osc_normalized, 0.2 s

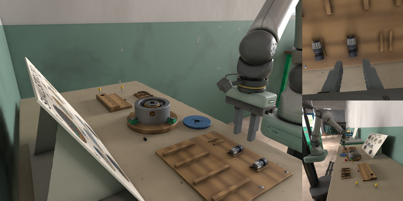R 441 54 65, 1 0 -100, -3 -100 0, 34. Camera 905 367 348, -47 -82 -35, -86 50 -2

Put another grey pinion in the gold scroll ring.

[-0.003, -0.004, -0.133, -0.013, 0.006, 0.028, 0.39]
